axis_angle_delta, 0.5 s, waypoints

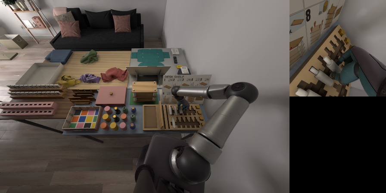R 472 19 76, -33 -3 -94, 40 -91 -11, 10, tips 15 28 124, 15 62 125, 7 45 63, -10 43 56, -22 41 51. Camera 8 180 868, 49 20 -84, 38 -92 0

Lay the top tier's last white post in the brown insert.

position: 0.0 -0.6 -1.6; rotation: -0.54 0.83 -0.11 0.9; gripper: 0.0; thumb: 0.1 1.5 -0.5; index: 0.2 -1.4 -0.5; middle: 0.0 -0.1 0.0; ring: 0.0 -0.1 0.0; little: 0.0 0.0 0.1
